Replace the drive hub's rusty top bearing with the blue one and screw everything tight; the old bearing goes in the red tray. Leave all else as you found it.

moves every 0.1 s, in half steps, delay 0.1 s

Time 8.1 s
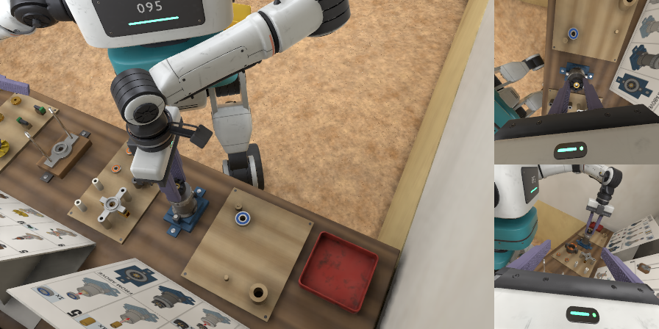C558 R385641369593536493497489401128e315661434 L458670343500600500494500400032e522597381

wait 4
L500496500
hold
hold
L500498500500500500515
L500498500500500500513
hold
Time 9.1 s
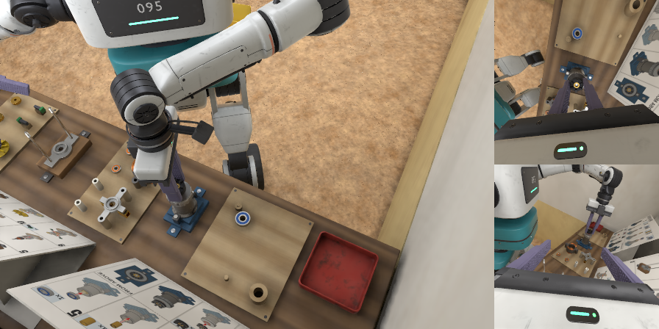C558 R385641369593536493497489401128e315661434 L458670343500600500495500400032e522597381

hold
hold
hold
L500500500500508500500
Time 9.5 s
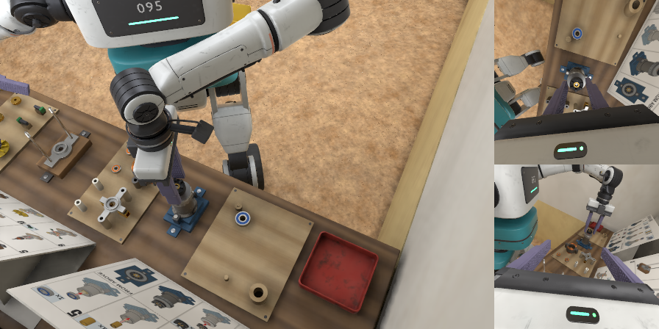C558 R385641369593536493497489401128e315661434 L458670343500600500495500400045e522597381

L500500500500546500500
L502500501500586500500
L502500501500604500500
L500500500500608500500
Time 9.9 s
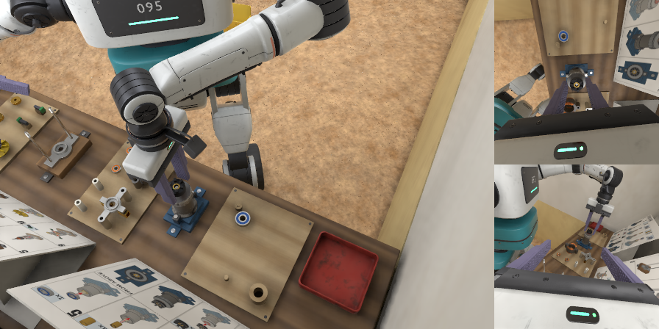C558 R385641369593536493497489401128e315661434 L458670343500600500444500417045e523600380

L500500500500608500500
L500500500499608502500
L500500500500608500500
L500502500500608500500
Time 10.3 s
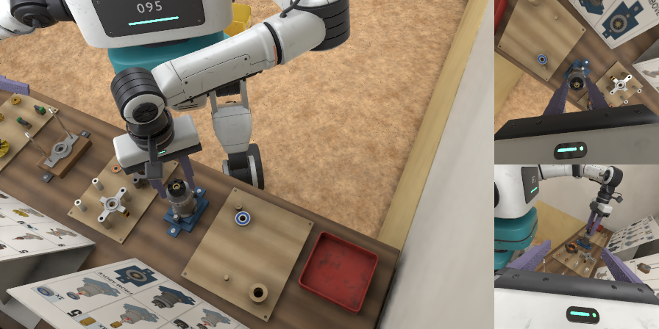C558 R385641369593536493497489401128e315661434 L458670343500600500401500485045e524604379

L500500500500608500500
L500500500499608502500
L500500500500610500500e501508498
L500500500500610500500
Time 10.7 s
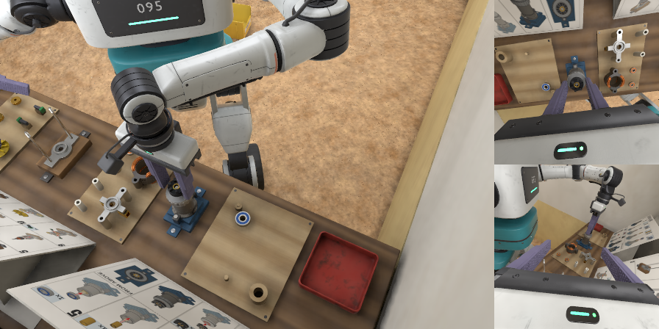C558 R385641369593536493497489401128e315661434 L459670343500600500423500563045e524607378

L500500500500608500500
L500500500500608500500
L500500500500608500500
L499502502500608500500
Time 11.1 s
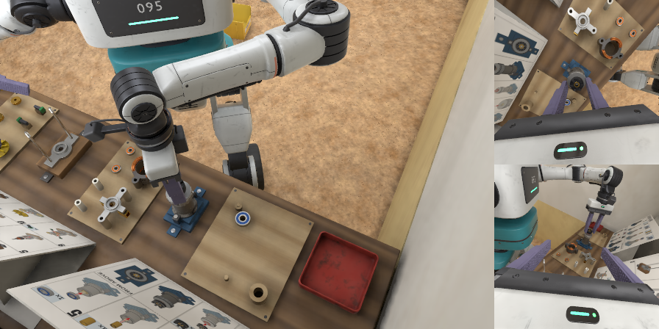C558 R385641369593536493497489401128e315661434 L458670343500600500495500600045e524610378

L500500500500608500500
L500500500500608500500
L498500499500608500500
L500500500500608500500
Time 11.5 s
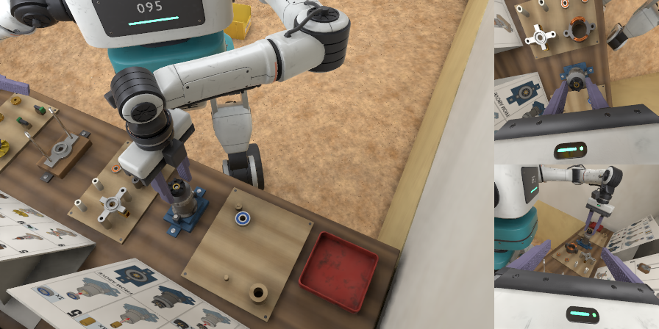C558 R385641369593536493497489401128e315661434 L458670343500600500570500571045e524612377

L500500500500608500500
L500500500500608500500
L500500500500608500500
L500500500500608500500
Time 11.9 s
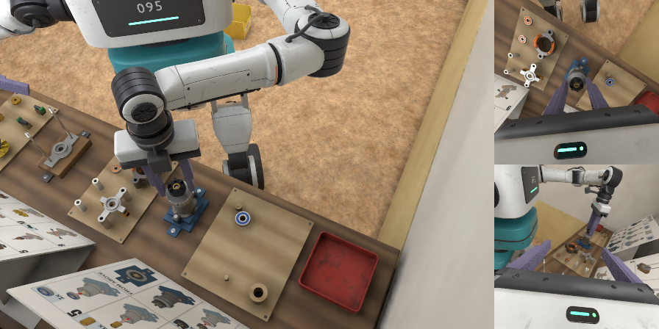C558 R385641369593536493497489401128e315661434 L458670343500600500600500497045e524615377

L500500500500608500500e498500499
L500500500500600500500
L500500500500562500500
L500500500500522500500
